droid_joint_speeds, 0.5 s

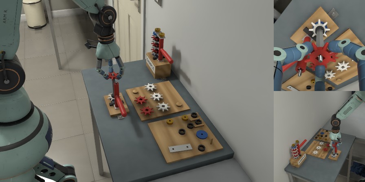R joints -14 4 129 -7 37 2, 339 73 143, 5 -3 -100, 95 30 3, 34, tips 0 -19 147, 21 12 146, -27 17 147. Torso joints 274. Base. Camera 172 -846 771, 23 76 -61, 96 -29 0

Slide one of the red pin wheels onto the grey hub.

[0.01, 0.18, 0.08, -0.06, -0.27, 0.08, 0.86, 0.000, 0.000, 0.000, 0.000, 0.000, 0.000, 0.000, 0.000, 0.000, 0.000, 0.000, 0.000, 0.000]
